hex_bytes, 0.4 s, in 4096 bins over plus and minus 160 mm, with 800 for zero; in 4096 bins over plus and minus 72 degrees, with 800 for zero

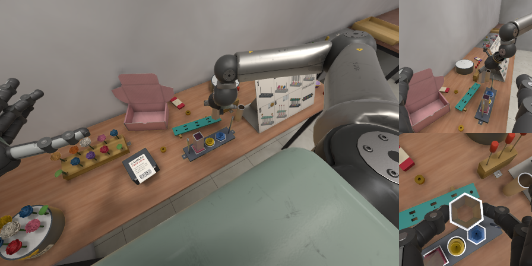R 81 540 518, 1 80 60, 100 -5 5, 33, tips 0 -26 145, 23 82 144, 0 25 146, -23 82 144. L -280 242 205, 58 8 81, 81 9 -58, 126, tips 0 76 145, 23 -101 130, 0 -74 147, -23 -101 130. Base. Head -30 56. Camera 1534, 0 83 55, 100 0 0

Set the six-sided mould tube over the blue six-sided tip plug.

49691B82A7D67F7843DAE8008008008008008008008008008008008007FF7FE7FC800800800000800800800800800800800800800800800800800800800800800
